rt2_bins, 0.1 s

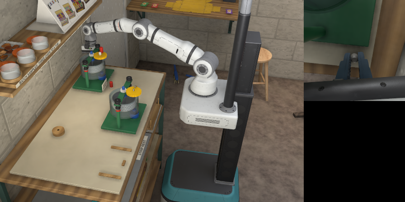R 772 -189 42, -1 12 -99, 99 14 1, 14. Base. Camera 84 1625 1166, 13 -79 -60, -99 -17 1

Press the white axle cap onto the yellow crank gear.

0 118 118 136 128 128 126 239 128 128 128
